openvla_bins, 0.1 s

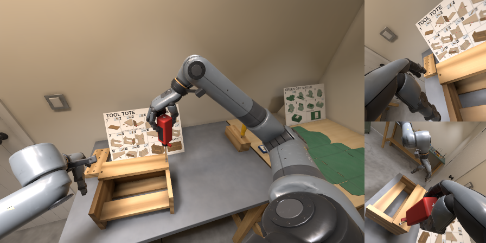R -66 16 498, -2 83 56, -98 9 -18, 35, tips 7 19 122, 26 70 124, 6 71 123, -14 43 56. L -345 195 487, -1 83 55, 48 49 -73, 96, tips 16 11 122, 29 -104 124, 6 -104 124, -18 -105 121. Base. Head -32 34. Camera 649, 0 -83 -56

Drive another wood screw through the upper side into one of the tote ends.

128 128 128 128 128 128 54 128 128 128 128 128 128 128 128 128 128 128 128 128 128 128 128 128 128 255 128 128 128 128 128 128 128 128 128 128 128 128 128 128 128 128 128
